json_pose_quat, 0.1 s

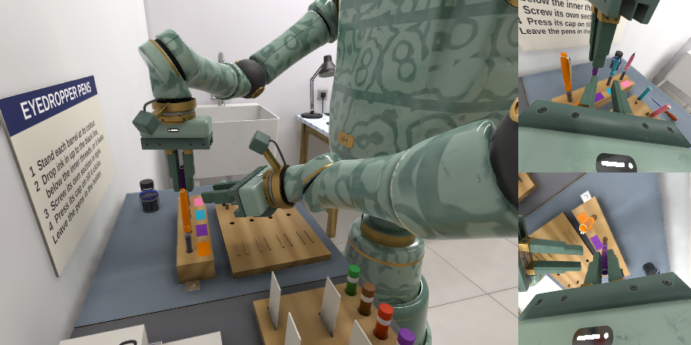R 469 6 146, 0 0 -100, 97 -23 0, 11. L 416 22 129, 72 -62 -29, -65 -76 1, 26. Base. Camera 451 496 367, -23 -89 -39, -97 25 0
{"right": {"position": [0.469, 0.006, 0.146], "rotation": [0.002, 0.785, 0.619, -0.001], "gripper": 0.011}, "left": {"position": [0.416, 0.022, 0.129], "rotation": [0.209, 0.755, -0.277, 0.556], "gripper": 0.026}, "base": [0.000, 0.000, 0.000]}

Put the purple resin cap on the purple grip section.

{"right": {"position": [0.470, 0.006, 0.145], "rotation": [0.002, 0.746, 0.666, -0.001], "gripper": 0.000}}
